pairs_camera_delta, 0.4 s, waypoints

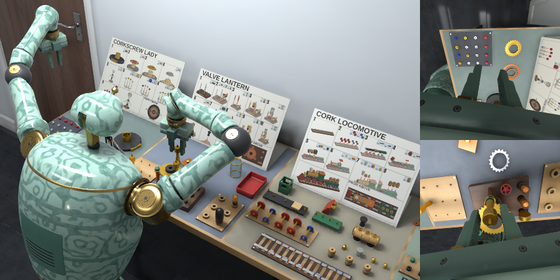R -118 36 1806, -2 79 61, 89 29 -35, 33. L -642 -318 2074, -3 80 60, 75 -38 54, 28. Base. Camera 1299, 2 -80 -60

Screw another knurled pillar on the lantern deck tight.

R: position x=+1 y=+0 z=+0 rotation rx=-0.5 ry=+1.1 rz=+0.5 grip=-17 | L: position x=+0 y=+0 z=+0
